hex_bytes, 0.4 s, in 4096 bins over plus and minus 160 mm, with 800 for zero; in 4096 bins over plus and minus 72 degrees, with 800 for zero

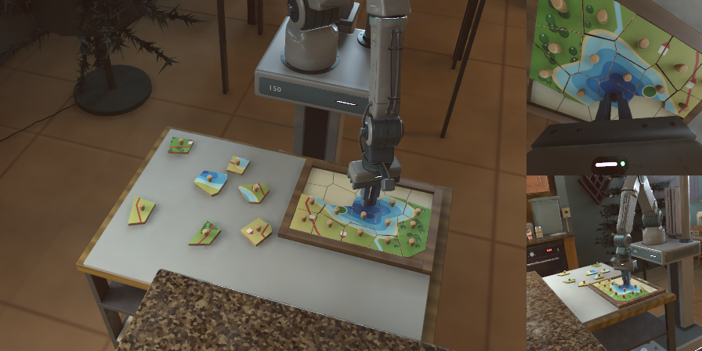R 249 1038 911, -1 100 -1, -98 -1 -21, 11. Base. Camera 1864, 0 72 69, 100 0 0

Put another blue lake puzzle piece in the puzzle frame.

8098057F88057FD800B9A800800800
